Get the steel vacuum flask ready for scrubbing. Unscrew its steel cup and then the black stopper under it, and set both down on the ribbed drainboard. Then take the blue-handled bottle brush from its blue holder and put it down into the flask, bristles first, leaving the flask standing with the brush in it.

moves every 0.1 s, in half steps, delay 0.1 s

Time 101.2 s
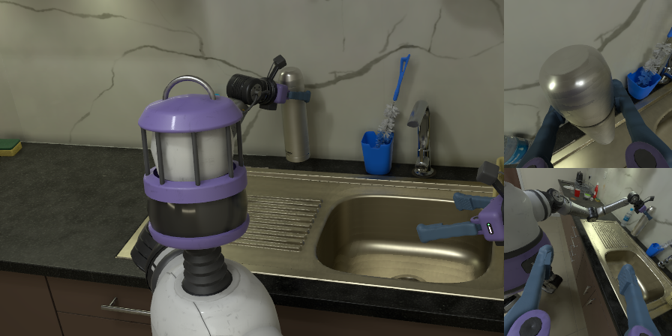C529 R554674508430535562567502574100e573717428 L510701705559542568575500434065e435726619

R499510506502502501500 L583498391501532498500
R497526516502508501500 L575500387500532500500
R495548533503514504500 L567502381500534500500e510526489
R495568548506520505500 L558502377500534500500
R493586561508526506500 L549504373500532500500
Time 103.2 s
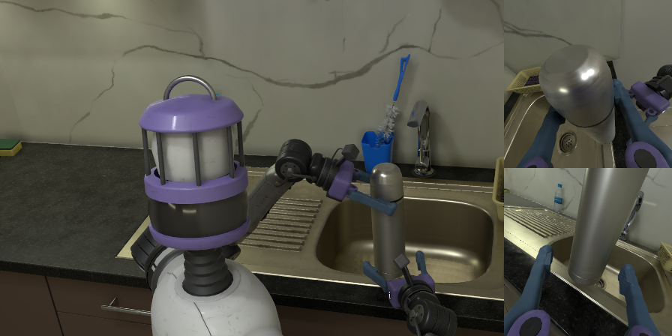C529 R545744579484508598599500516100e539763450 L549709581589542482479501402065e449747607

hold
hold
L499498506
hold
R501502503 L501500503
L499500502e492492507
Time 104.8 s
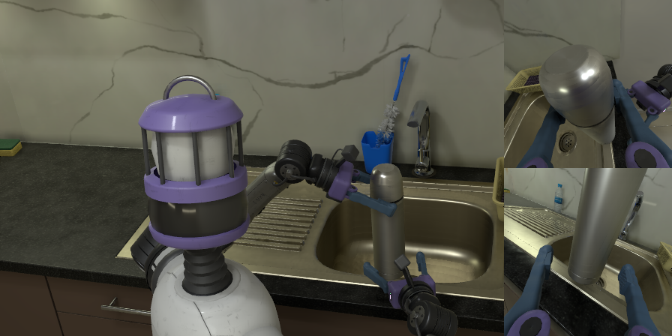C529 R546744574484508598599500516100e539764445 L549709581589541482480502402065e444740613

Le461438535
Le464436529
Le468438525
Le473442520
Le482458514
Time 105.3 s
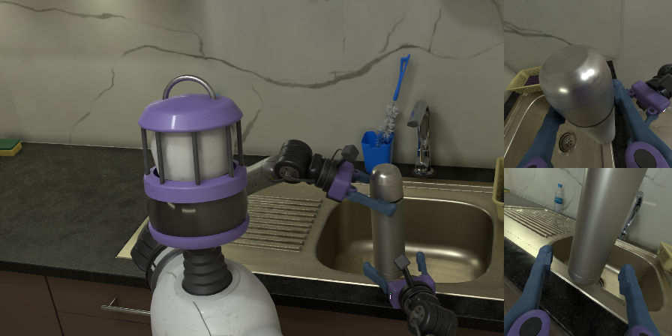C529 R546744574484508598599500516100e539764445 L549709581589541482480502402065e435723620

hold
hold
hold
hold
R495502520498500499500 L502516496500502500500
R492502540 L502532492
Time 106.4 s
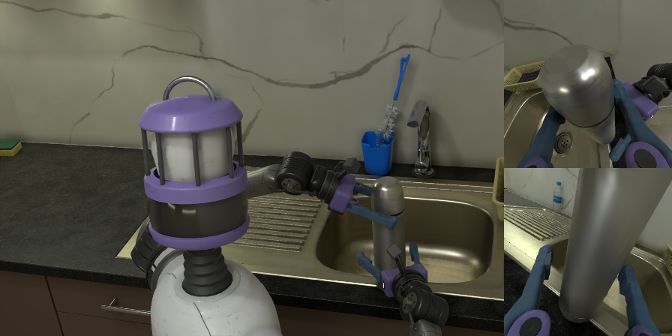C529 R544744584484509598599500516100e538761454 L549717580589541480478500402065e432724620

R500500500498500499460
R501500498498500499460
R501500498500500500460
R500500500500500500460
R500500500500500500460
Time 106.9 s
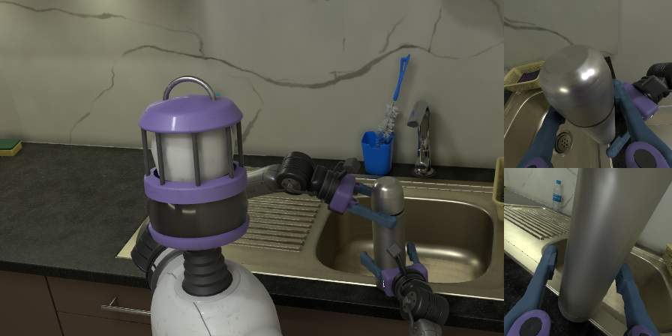C529 R545744584484509598599500516066e539761454 L549717580589542480478500402065e432724620

R498500499500500500490
R498500499500500500490
R500500500500500500490
hold
L500498500501502498500
hold
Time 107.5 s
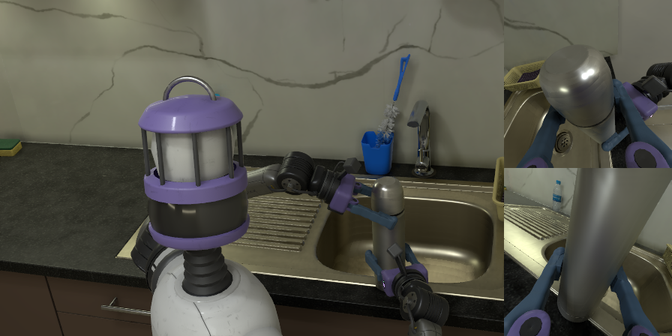C529 R545744584484509598599500516065e539761454 L549717580589542480478500402065e432724620

R498500499
hold
hold
L500500500501500498519
hold
hold
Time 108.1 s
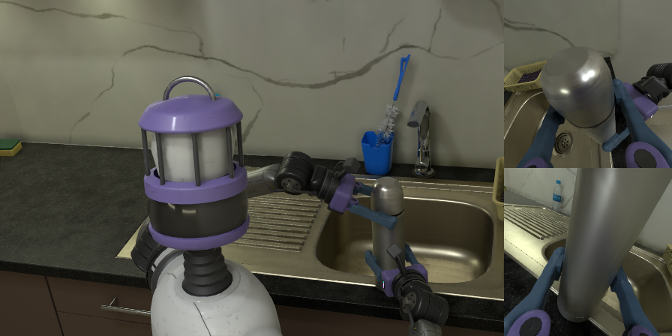C529 R544745584484509598599500516065e539761454 L549716580589541480478501403085e431724620

hold
L500496500503500512500
L500484500507500532500
L498466499512500550516
L496452500517502561500
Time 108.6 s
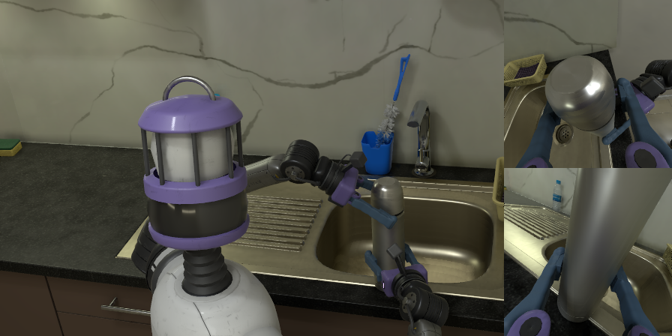C529 R544745584484509598599500516065e539761454 L549713580578560482478501403085e443719621

L491440500522508570500
L488426501530520576500
L488416501538538578500
L489434499539564558500e585380452
L491466500531586532500e525408474
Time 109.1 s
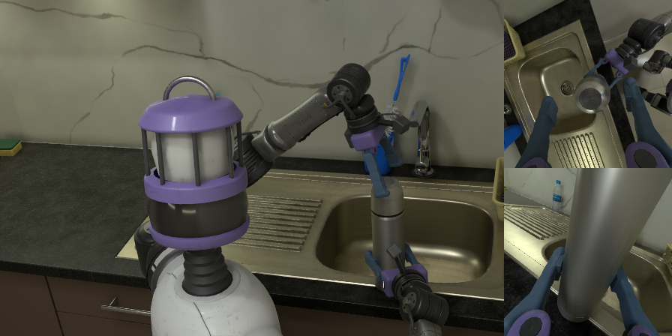C529 R545744584484509598599500516065e539761454 L546694580523597494447507416100e477690612

L493490506524598514500e491426491
L498500504521602508500e478434496
L500502500517604506500e477436493
L498500499513604506500e477434489
L497500501510604507500e479436483
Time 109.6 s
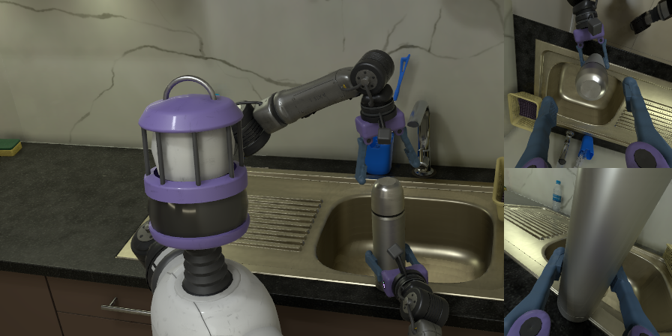C529 R544745584484509598599500516065e539761454 L546693580509600498400509497100e473671609

L499500502510604507500e491452482
L500502500507602508500e501468485
L498502499506594507500e503480488
L498502499504574506500e502486490
L500500500502554505500
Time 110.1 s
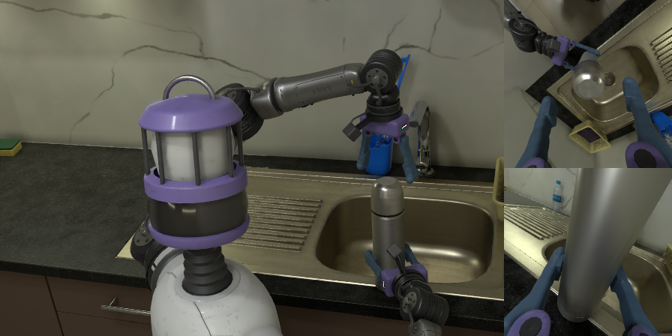C529 R544745584484509598599500516065e539761454 L545694580501600500434501575100e472662605

L500500500501530503500
R500498500
hold
hold
L501512498500516500500
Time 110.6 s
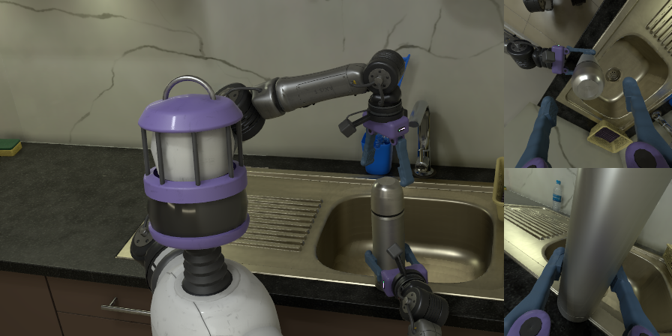C529 R544744584484509598599500516065e539761454 L545694580500600500445500583100e473662605

L500530500500534500500e498512508
L501548503500552500500e496522514
L502556501500566500500e497530516
L500556500500566500500
L500546500500558500500
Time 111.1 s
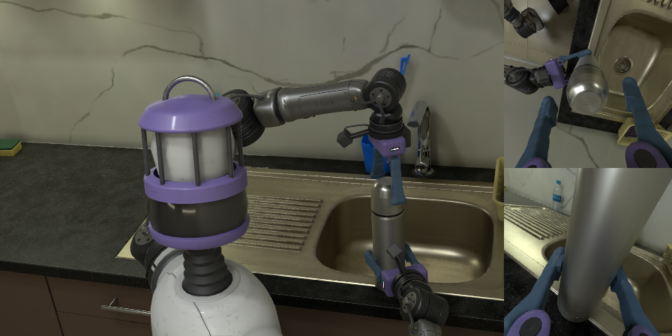C529 R544744584484509598599500516065e539761454 L545706581500600500491500600100e472669608

L500532500500538500500
L500520500500520500460
L498510499500508500460
L498502499500502500460
L500498500500500500460
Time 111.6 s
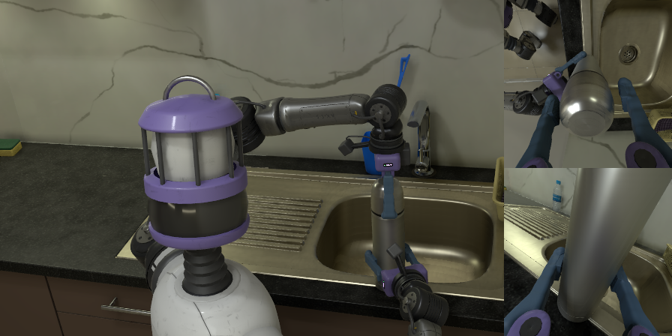C529 R544744584484509598599500516065e539761454 L545711581500600500511500599066e472672610

L500498500500498500460
L500498500500498500490
L500498500500500500490
L501500498500500500490
hold
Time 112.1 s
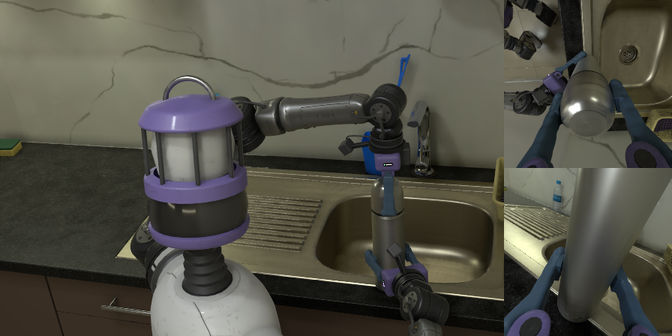C529 R544744584484509598599500517065e539761454 L545711581500600500511500599065e473672610

hold
L500498500
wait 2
L500498500501488498500
L500498500501474498500
L502500501499458497500
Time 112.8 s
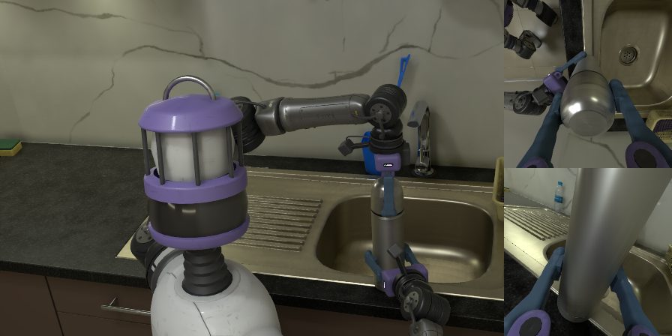C529 R544744584480509598598500520065e540760454 L545711580499600500506500600065e473672609

L504500502499442497500
L502500501501426498500e495486497
L502500501501410498500
L502500501501396498500
L502500501501388498500
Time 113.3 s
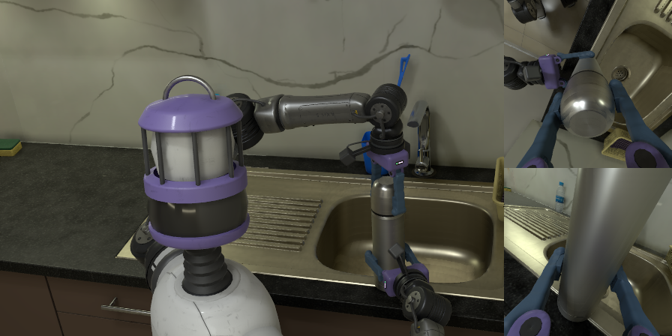C529 R544744584483509598599500517065e539761454 L545711581499600500442500581065e472669609

L500498500501388498500e494482495
L500498500501388498500
L501498498501386498500
L501498498501386498500e494478493
L500498500501388498500
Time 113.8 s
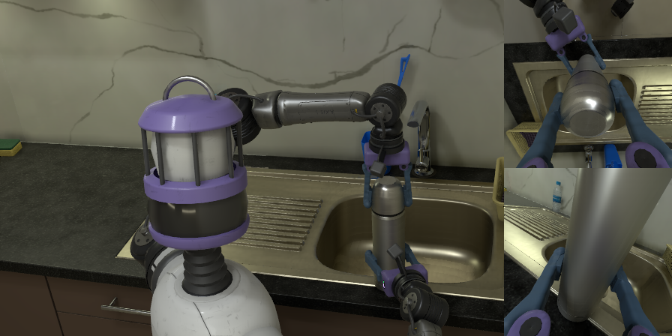C529 R545744584484508598599500516065e539761454 L545711581499600500401499488065e471665607

L500498500501388498500
L502498501501386498500e495480491
L503498499503386499500
L501498498503388499500
L500498500503388499500e494476488
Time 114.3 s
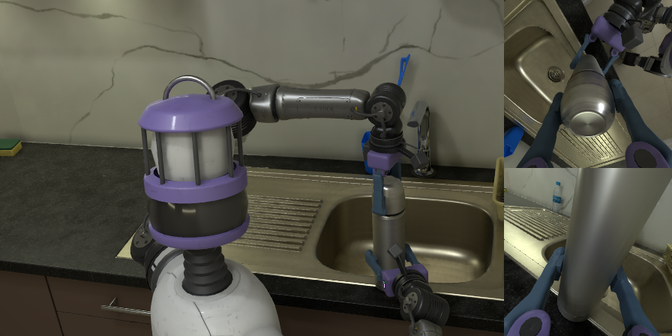C529 R545744584484508598599501516065e538761454 L545711580500600500462500408065e469660605

L500498500500386500500
L500498500502386501500
L500498500502388501500e497474483
L500498500502388501500
L500498500502386501500
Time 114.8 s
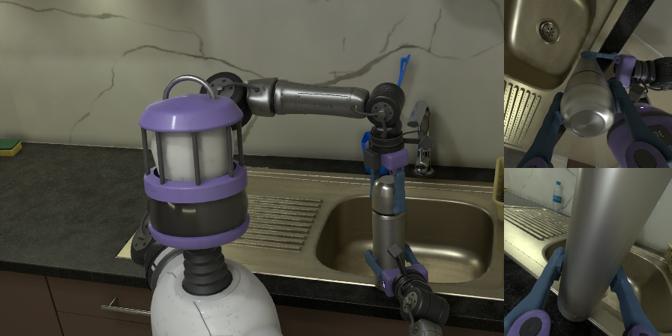C529 R544744584483509598599501517065e539761454 L545711580500600500562500422065e468653602

L500498500500386500500
L500498500500388500500
L500498500500388500500e501488489
L500498500500386500500e503500499
L500498500500386500500
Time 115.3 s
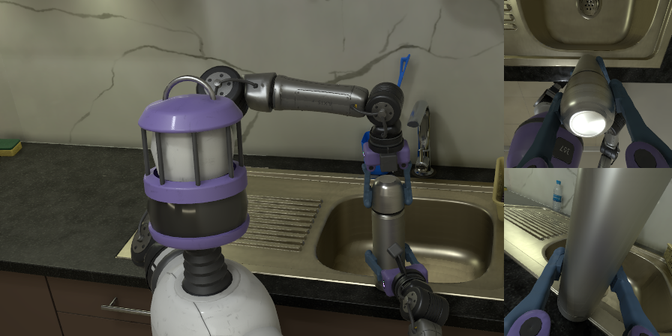C529 R544744584483509598599500517065e539761454 L545710580500600500599500517065e467650599

L500498500500388500500
L501498498500396500517
L501498498500434500500
L500498500500476500500
hold
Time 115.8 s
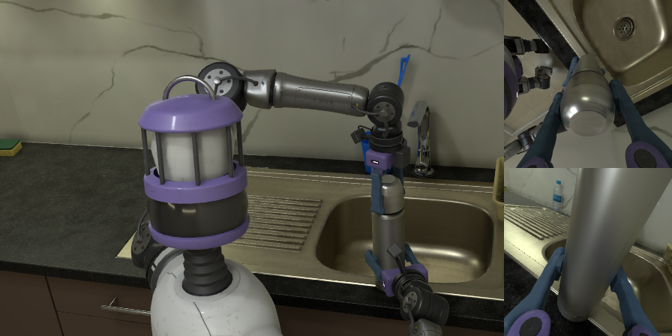C529 R544744584484509598599500516065e539761454 L545710581500600500563500578079e467646596

hold
hold
L500502500500506500500
L500502500500538500500
L500500500500572500500
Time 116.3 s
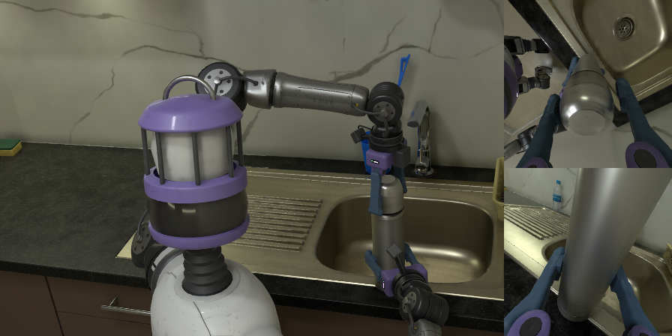C529 R544744584484509598599500516065e539761454 L545710580500600500572500570082e467647597

L500500500500588500500
L498500499500590500500
L500500500500592500500
L500500500500592500500
L500500500500590500500
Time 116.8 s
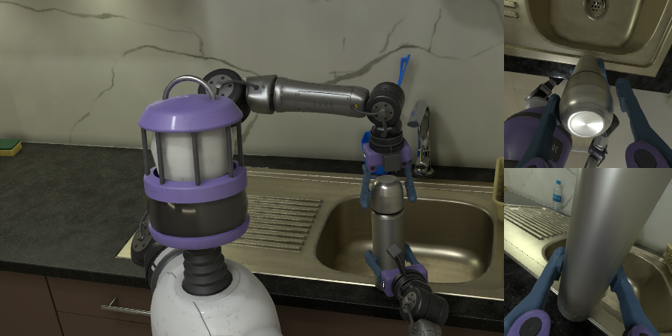C529 R544744584484509598599500516065e539761454 L545710581500600500600500492082e468653602

L498500499500584500460
L500500500500552500460
L500498500500518500460
L500498500500502500460
L501500498500500500490
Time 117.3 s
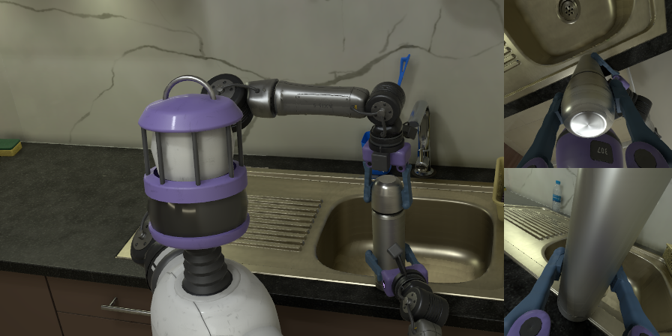C529 R545744584484509598599500516065e539761454 L545710581500600500588500453065e468656603

L500500500500500500490
L500500500500494500490
L500496500500462500500e497486492
L501492498500426500500
L501492498500410500500
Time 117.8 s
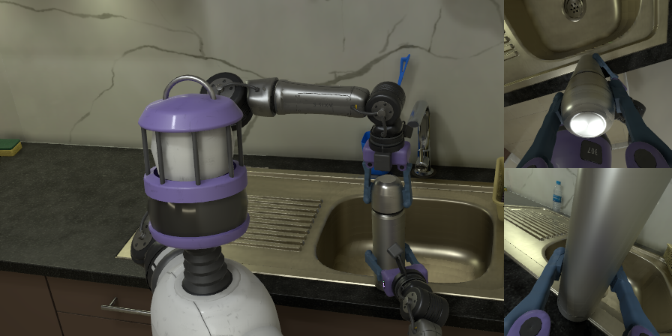C529 R544744584483509598599500517065e539761454 L545710581500600500598500480065e468654602

L501494498500410500500
L500494500500410500500
L500492500501408498500e493474481
L498496499500408500500e494474480
L498498499500416500500
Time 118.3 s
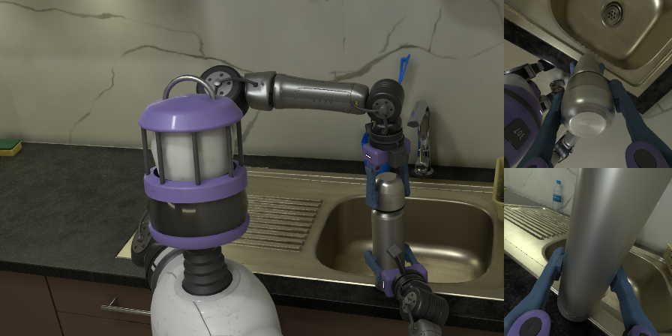C529 R544744584484509598599500516065e539761454 L545708580500600500579500561065e467648598

L500498500500448500500
L500498500500482500500
hold
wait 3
L500502500
hold
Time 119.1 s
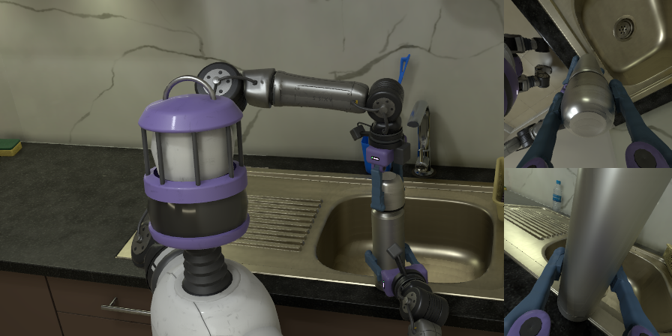C529 R544744584484509598599500516065e539761454 L545708581500600500563500578065e467647596

hold
hold
L498480499500506500500
L497456501500516500500
L492438507500530500500
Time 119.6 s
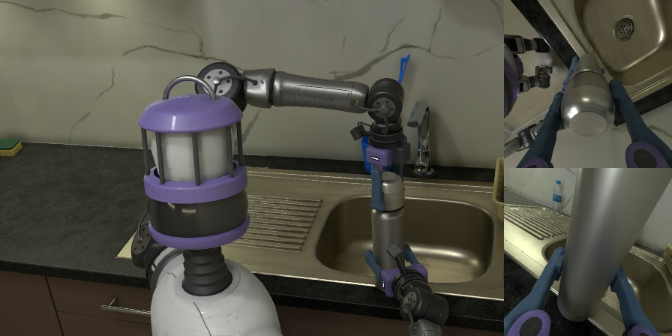C529 R544744584484509598599500516065e539761454 L545706581500600500566500576065e466646596

L482436518500546500500
L467460537500566500500
L453490553500578500500
L445504560500584500500
L446506558500584500500e447528541
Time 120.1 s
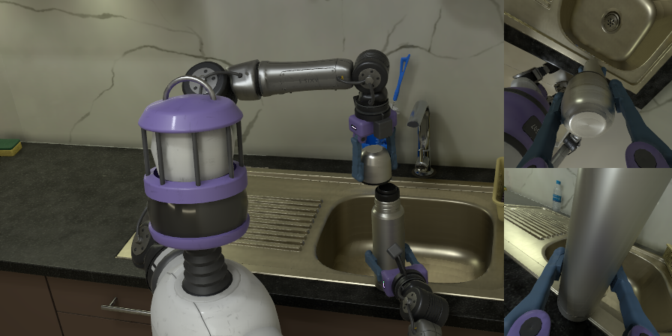C529 R544744584484509598599500516065e539761454 L537696590501600500596500529065e456650604

L446512558502584501500e447530537
L444522562502586501500e446540539
L440540567499586502500e441550541
L436556569499584502500
L437570568502578501500
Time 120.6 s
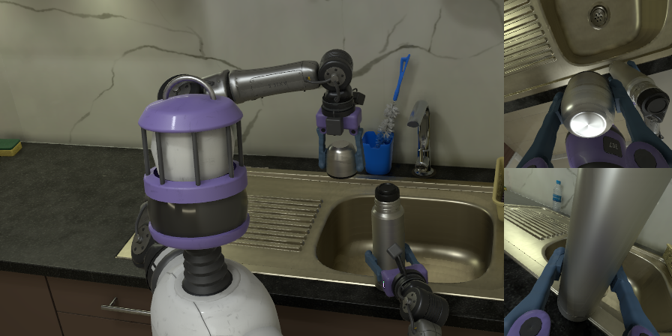C529 R544744584484509598599500516065e539761454 L521703607500600499587500451065e441662615

L441578565502572501500
L441582565500572500500
L441582565500570500500
L441582565500570500500
L441582565500570500500
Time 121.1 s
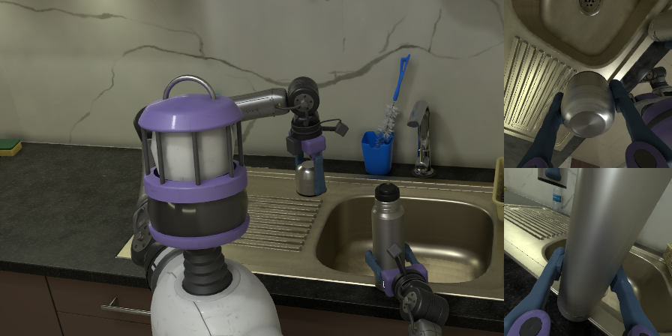C529 R544744584484509598599500516065e539761454 L505725626500600500536500407065e424680621

L441584563502570501500
L444584562503570499500
L455584549500562500500
L468584536500552500500
L482574518502538501500
